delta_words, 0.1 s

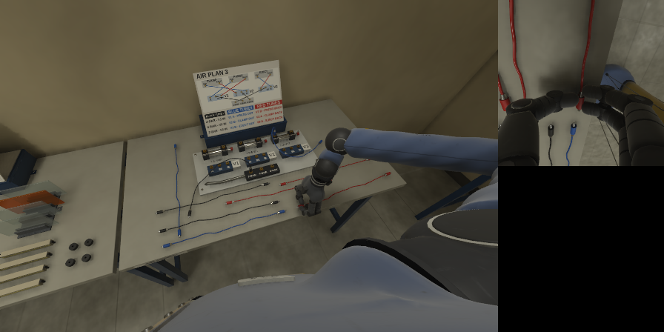R 231 827 393, -12 99 -9, 36 -4 -93, 4, tips 0 -15 158, 15 11 159, -15 12 160. Base. Head -16 53. Camera 829, 0 80 60, 100 0 0

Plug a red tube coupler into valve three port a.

R left 1 up 36 away 5 cw 3 tipleft 1 close 3t500510494i500492496m500490495 B500500500 E500500
